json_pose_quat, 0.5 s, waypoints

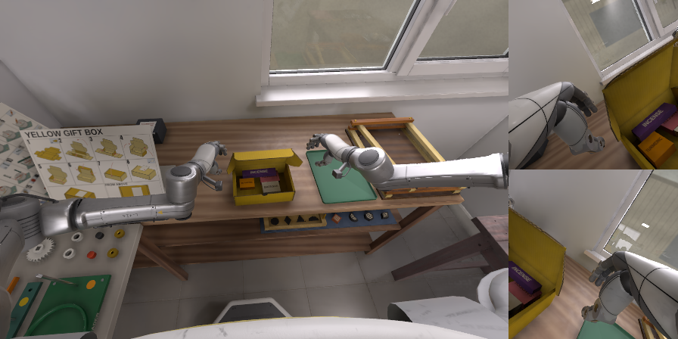R 623 -267 153, 38 22 -90, 88 22 43, 49, tips 13 18 134, 25 83 135, 7 84 135, -11 84 131. L 617 76 150, 43 -23 -88, -87 17 -47, 50, tips 13 -18 134, 25 -84 135, 6 -84 135, -11 -85 131. Base. Camera 132 -7 702, 62 -5 -78, -8 -100 0
{"right": {"position": [0.623, -0.267, 0.153], "rotation": [0.088, 0.589, 0.775, 0.211], "gripper": 0.049, "thumb": [0.013, 0.018, 0.134], "index": [0.025, 0.083, 0.135], "middle": [0.007, 0.084, 0.135], "ring": [-0.011, 0.084, 0.131]}, "left": {"position": [0.617, 0.076, 0.150], "rotation": [0.099, -0.603, 0.758, -0.229], "gripper": 0.050, "thumb": [0.013, -0.018, 0.134], "index": [0.025, -0.084, 0.135], "middle": [0.006, -0.084, 0.135], "ring": [-0.011, -0.085, 0.131]}, "base": [0.000, 0.000, 0.000]}

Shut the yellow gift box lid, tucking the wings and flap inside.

{"right": {"position": [0.640, -0.222, 0.156], "rotation": [0.090, 0.589, 0.774, 0.215], "gripper": 0.050, "ring": [-0.011, 0.085, 0.131]}, "left": {"position": [0.625, 0.053, 0.152], "rotation": [0.100, -0.603, 0.757, -0.230], "gripper": 0.049, "thumb": [0.014, -0.018, 0.134]}}
